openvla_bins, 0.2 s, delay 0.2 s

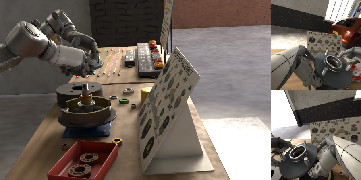R -185 -62 1104, 4 46 89, 100 -1 -4, 38, tips 12 13 134, 15 88 135, 7 47 76, -11 44 68. L -186 -101 1227, 4 89 -46, -100 2 -4, 39, tips 12 -12 134, 15 -88 135, 6 -47 77, -11 -44 68. Base. Camera 487, -4 -95 -30

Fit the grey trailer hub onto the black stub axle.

130 140 129 128 128 128 57 128 128 128 128 128 128 128 128 128 128 128 128 129 141 129 128 128 128 58 128 128 128 128 128 128 128 128 128 128 128 128 128 128 128
